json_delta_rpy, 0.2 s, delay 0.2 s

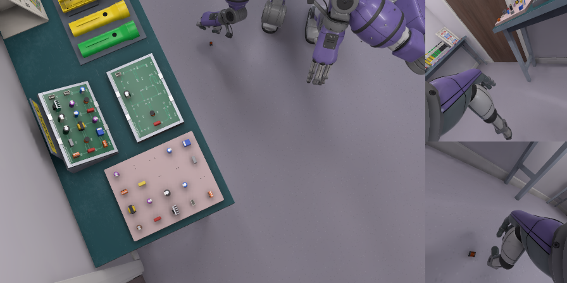R 175 -362 81, 0 -2 -100, -8 -100 2, 14, tips 17 25 106, 17 66 108, 6 44 74, -10 41 66. L 502 19 744, 0 0 -100, -100 0 0, 96, tips 15 12 123, 21 -106 124, 4 -106 125, -13 -107 122. Base. Camera 1072 -182 2048, -20 -3 -98, -22 98 2

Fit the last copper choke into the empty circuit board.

{"right": {"position": {"x": 7.2, "y": 3.7, "z": -19.1}, "rotation": {"roll": -0.1, "pitch": 0.1, "yaw": 6.2}, "grip": 0.12, "thumb": {"thumb_x": 0.0, "thumb_y": 0.8, "thumb_z": 1.3}, "index": {"index_x": 0.0, "index_y": 2.4, "index_z": 0.9}, "middle": {"middle_x": 0.0, "middle_y": 0.0, "middle_z": 2.5}, "ring": {"ring_x": 0.0, "ring_y": 0.0, "ring_z": 2.6}}}
